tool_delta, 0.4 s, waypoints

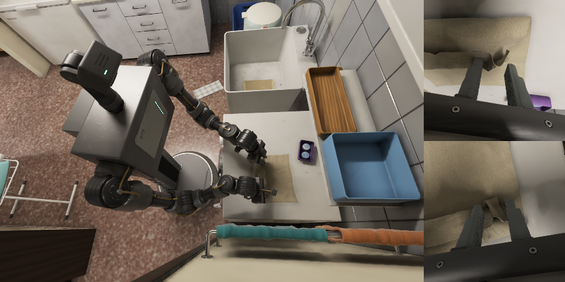R 142 999 145, 47 88 -1, -2 0 -100, 30. L 147 994 312, 43 88 -19, 39 0 92, 30. Base. Camera 1042, -11 91 40, 99 12 0

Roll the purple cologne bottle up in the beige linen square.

R507503491500500500510 L495504493500500500510 B500500500
